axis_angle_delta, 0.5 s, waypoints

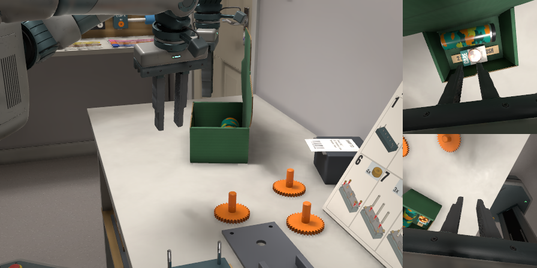R 588 -86 184, -12 21 -97, -75 -66 -5, 30. L 579 248 155, 1 0 -100, 16 -99 1, 30. Base. Camera 888 -934 501, -25 90 -36, 96 27 1

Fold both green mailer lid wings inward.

right position: 12.3 11.4 0.4; rotation: 0.37 0.29 -0.88 26.2
left position: -1.5 8.6 5.1; rotation: -0.07 -0.11 -0.99 28.7
base: 0.0 0.0 0.0
